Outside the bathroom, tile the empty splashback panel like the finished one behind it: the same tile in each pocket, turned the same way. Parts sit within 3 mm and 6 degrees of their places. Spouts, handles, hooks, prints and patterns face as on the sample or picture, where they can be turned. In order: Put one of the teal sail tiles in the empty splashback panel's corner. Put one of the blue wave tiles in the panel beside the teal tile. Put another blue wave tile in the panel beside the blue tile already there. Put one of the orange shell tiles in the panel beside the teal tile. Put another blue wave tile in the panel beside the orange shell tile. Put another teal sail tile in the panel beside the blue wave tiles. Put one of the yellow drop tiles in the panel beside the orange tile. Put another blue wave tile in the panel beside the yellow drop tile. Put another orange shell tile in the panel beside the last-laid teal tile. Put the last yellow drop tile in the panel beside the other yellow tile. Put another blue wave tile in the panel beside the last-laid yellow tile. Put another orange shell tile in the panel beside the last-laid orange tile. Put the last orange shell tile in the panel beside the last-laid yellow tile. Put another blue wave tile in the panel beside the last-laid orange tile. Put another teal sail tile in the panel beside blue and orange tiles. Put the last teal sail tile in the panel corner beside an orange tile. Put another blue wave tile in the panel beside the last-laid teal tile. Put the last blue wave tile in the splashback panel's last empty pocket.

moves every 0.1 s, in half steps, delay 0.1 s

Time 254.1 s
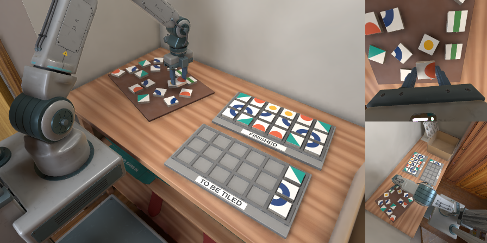C543 R497647470500600500578500562047e442536426

R567500410500494500500
R567498410500494500500
R569498409500494500500
R568500407500494500500
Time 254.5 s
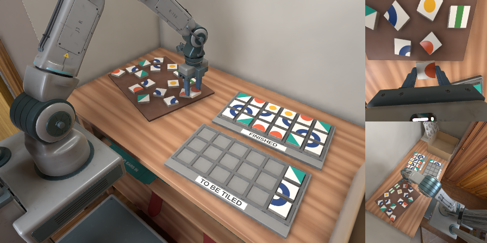C543 R512647451500600500575500566047e451533418

R567500410500494500500
R567498410500492500500
R567498410498492501500
R569500409498494501500
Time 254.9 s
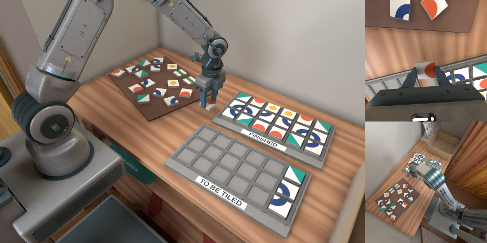C543 R526647431500600500572500570047e460533410

R567500410499494498500
R567500410499494498500
R567498410500494500500
R569500409500494500500
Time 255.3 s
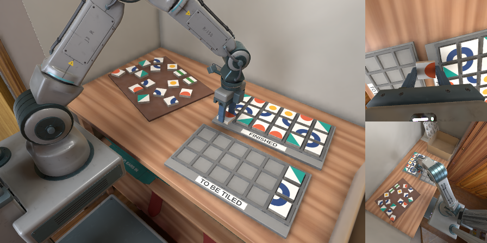C543 R542647410500600500568500573047e472537400

R568500407500492500500
R566500408500492500500
R567500410500494500500
R567500410500494500500
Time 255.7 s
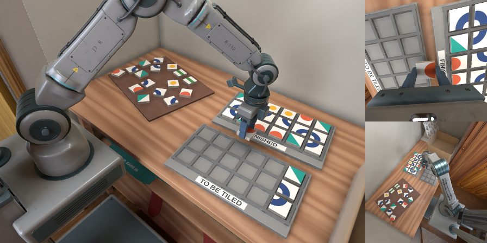C543 R555647393500600500564500577047e480541393

R566502412499494498500
R560506419499494498500
R550512432500494500500
R537516452500494500500
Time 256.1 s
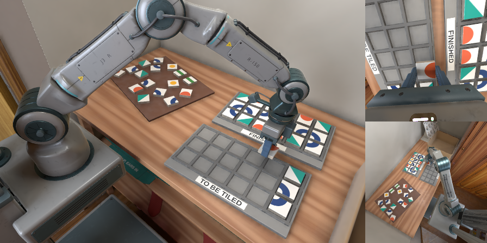C543 R570648374500600500560500580047e492550382

R521518472500494500500
R508512488
R503504497
hold
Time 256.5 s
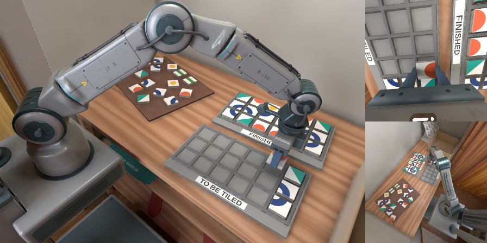C543 R573651370500600500558500581047e494554379

hold
R500518500
R498536501
R498538501
R500524500
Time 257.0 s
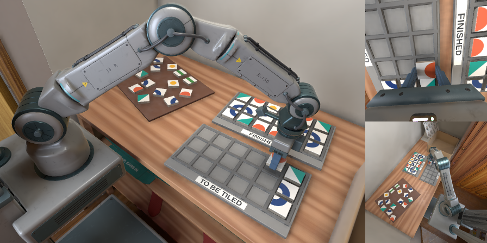C543 R572655370500600500558500581047e495556379

R500514500
R500508500500500500510
R500502500500500500504
R500498500
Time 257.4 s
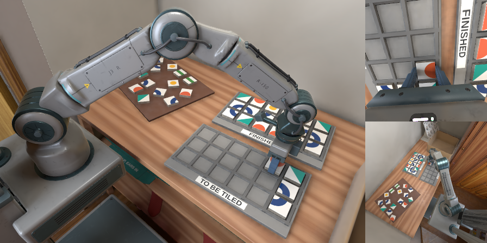C543 R573658370500600500558500581055e496557380

R500484500
R497468503500498500500
R487458521500490500500
R473456544500480500500
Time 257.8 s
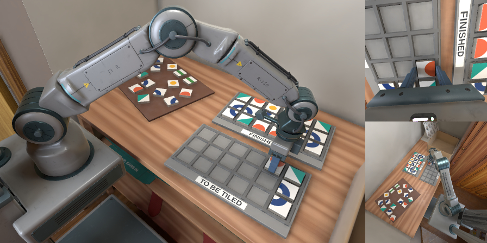C543 R572655370500600500558500582051e495556380

R458464571500472500500
R448478589499468498509
R442490595499466498500
R440496596500466500500
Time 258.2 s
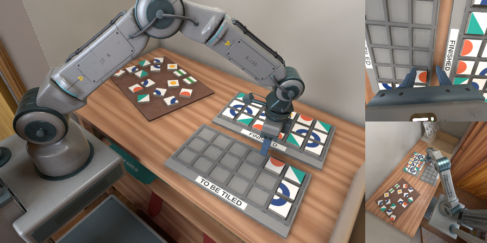C543 R564648383501600500542500591060e488546385

R441498598500466500500
R441500598500466500500
R441498598500466500500
R443498597500466500500
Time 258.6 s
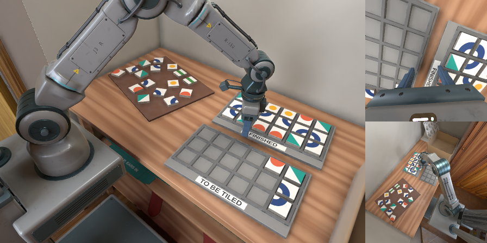C543 R552648404502600499518500598060e479540393

R443498597500466500500
R441500598502464499500
R440500596502464499500
R440498596500466500500
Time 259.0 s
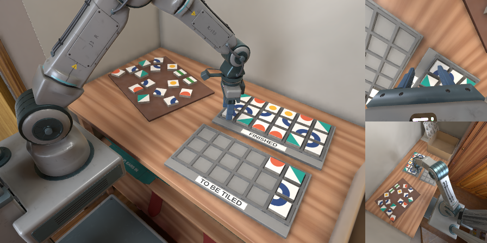C543 R539647424502600500493500600060e472536400

R441500598500466500500
R441500598500466500500
R443500597502466499500
R443498597502466499500
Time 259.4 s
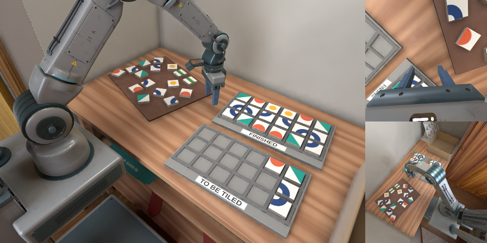C543 R526647445503600501468500595060e466535407

R441500598502466499500
R441500598499466498500
R441500598500466500500e486514534
R441498598502466499500
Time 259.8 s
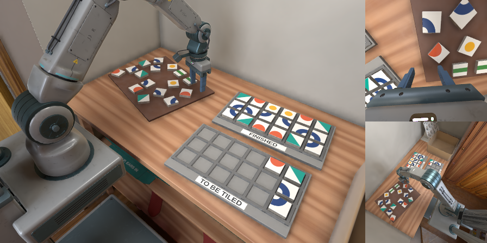C543 R512647468503600502443501582060e460538417

R442498595502466499500
R441500598502466499500
R441500598502466499500
R440500596502466499500
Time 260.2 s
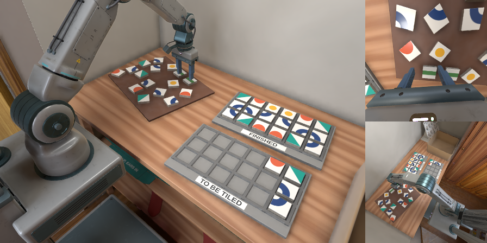C543 R501647486503600503426500567060e458541423

R441498598502466499500
R441500598500464500500
R441500598500466500500
R441500598502466499500
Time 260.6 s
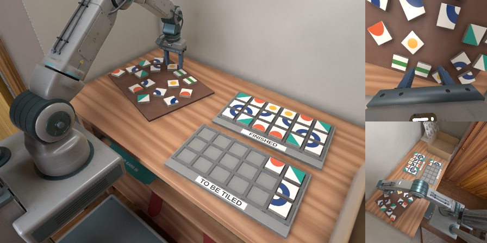C543 R488647507502600504411500546060e454549433

R441500598502466499500
R442504595502466499500
R447508587503466501500
R454512573503466501500
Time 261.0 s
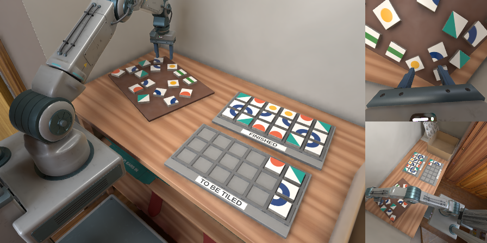C543 R475647527502600505403500523060e449562444

R469516552502470499500
R481518532502478499500
R491512515502488499500
hold
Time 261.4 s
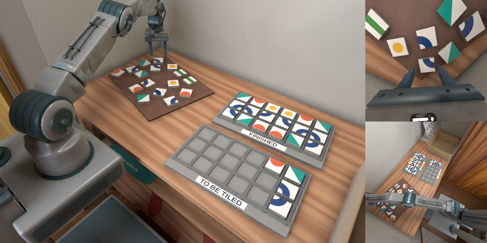C543 R468650539500600506400500502060e446576451

hold
hold
hold
hold
R500520500
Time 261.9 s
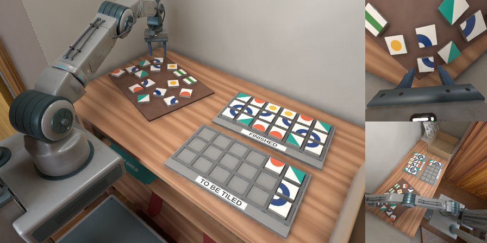C543 R468651539500600507400500500060e446576451

R502538499
R502540499
R502524499
R500512500
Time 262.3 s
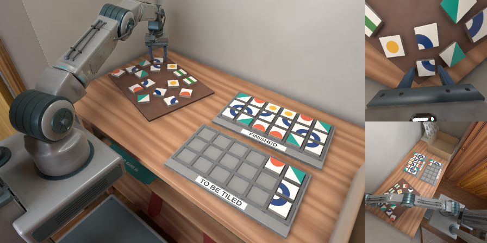C543 R468656539500600507400500500060e446579452

R500508500
hold
hold
R500498500500500500460
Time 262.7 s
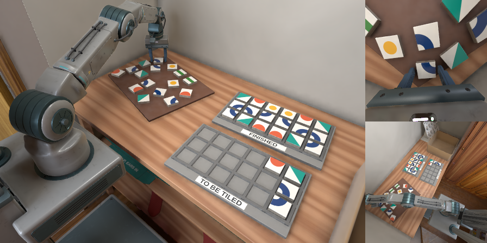C543 R468658539500600507400500500060e446580452

R500498500500500500460
R500500500500500500460
R500500500500500500490
R500498500500500500490
R500484500500500500490
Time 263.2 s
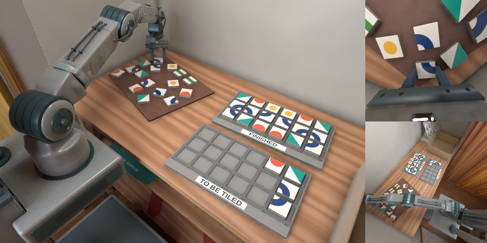C543 R468658539500600507400500500047e446580452

R501468497
R509454481501496502500
R522450459501492502500
R537458433500488500500
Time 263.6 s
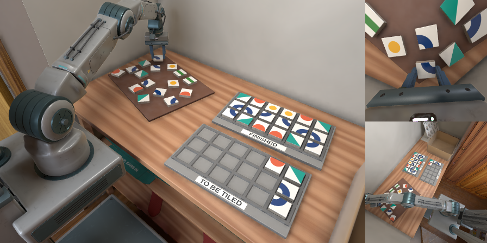C543 R469652537500600507400500498047e448571448

R546474412498486501500
R550488401498486501500
R551494399500486500500
R551498399500486500500
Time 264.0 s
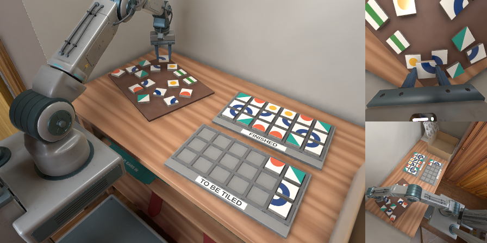C543 R478647521499600507401500490047e454557439

R552500401498486501500
R552500401498486501500
R550498401501486502500
R550498400501486502500
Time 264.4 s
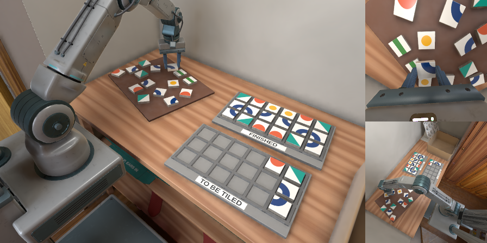C543 R489647500499600507402500480047e461545425

R552500401498486501500
R552500401498486501500
R550498401500486500500
R551498399500486500500
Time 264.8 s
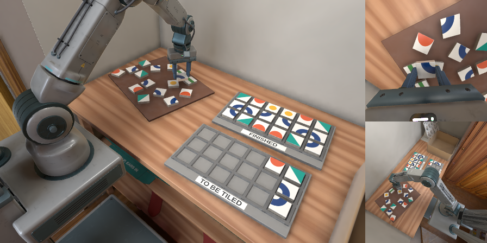C543 R499647479498600507405500469047e466539412

R550498401500486500500
R551500403500486500500
R552500401498486501500
R552500401498486501500
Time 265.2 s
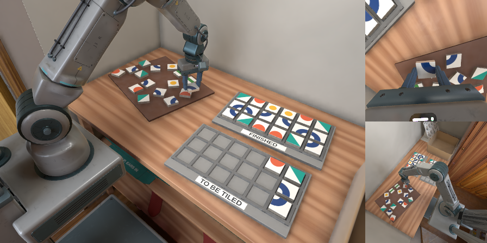C543 R510647459497600507408500460047e471535399

R550498401500486500500
R550498401500486500500
R550500400500486500500
R550500401500488500500
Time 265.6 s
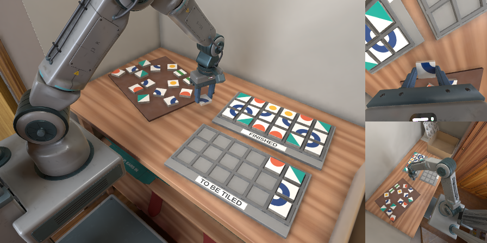C543 R521647438497600506413500450047e475533386

R550500401500488500500
R552500401500486500500
R552500401500486500500
R552500401500486500500
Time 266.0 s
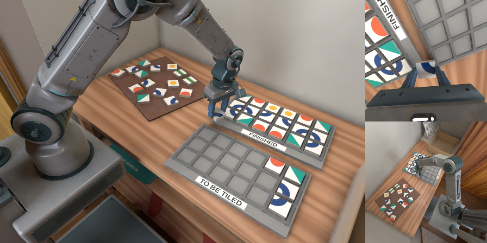C543 R534647414496600506419500441047e479534371

R550500401498486501500
R550500401500486500500
R550500401500486500500
R552498401500486500500
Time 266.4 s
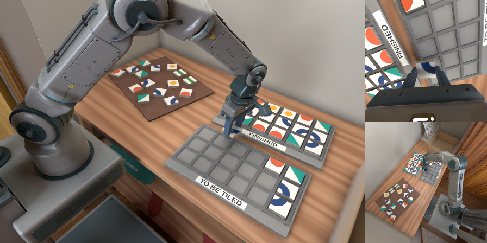C543 R545647393495600505426500433047e483538360

R550500401500486500500
R550502401499486498500
R549504404499486498500
R545508415500486500500
